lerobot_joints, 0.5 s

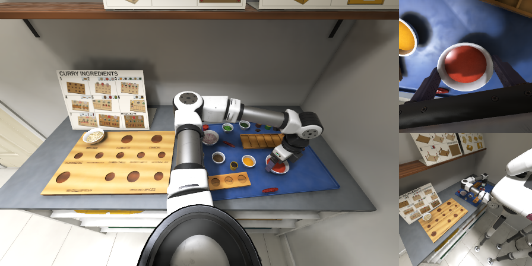R joints -11 95 93 114 87 86 48, 556 -324 46, 1 0 -100, 50 -87 0, 90. Torso joints 645. Base. Head 0 48. Camera 249 0 575, 67 0 -74, 0 -100 0
{"j1.pos": -11.0, "j2.pos": 94.9, "j3.pos": 92.6, "j4.pos": 113.9, "j5.pos": 86.9, "j6.pos": 85.8, "j7.pos": 47.7, "grip.pos": 82, "t1.pos": 645.0, "forward.pos": 0.0, "left.pos": 0.0, "turn_left.pos": 0.0, "pan.pos": 0.0, "tilt.pos": 47.9}

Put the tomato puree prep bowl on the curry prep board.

{"j1.pos": -19.3, "j2.pos": 98.6, "j3.pos": 83.8, "j4.pos": 117.3, "j5.pos": 79.9, "j6.pos": 91.6, "j7.pos": 51.8, "grip.pos": 73, "t1.pos": 644.1, "forward.pos": -0.1, "left.pos": 0.0, "turn_left.pos": 0.0, "pan.pos": -0.1, "tilt.pos": 47.9}
